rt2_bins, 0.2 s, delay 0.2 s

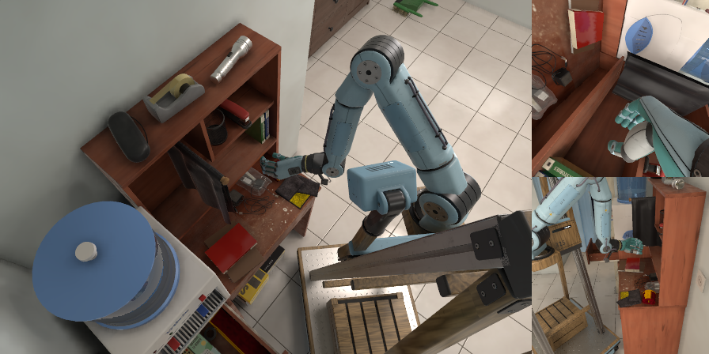R 487 412 291, 76 55 -35, -61 79 -6, 33, tips 15 23 125, 21 71 126, 4 71 125, -12 71 121, -28 74 109. Camera -136 462 1357, 46 -2 -89, -8 -100 -2

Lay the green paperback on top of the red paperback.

0 145 124 137 119 103 141 166 128 128 128 128 128 128 128 128 128 128 128 128 128 128 128
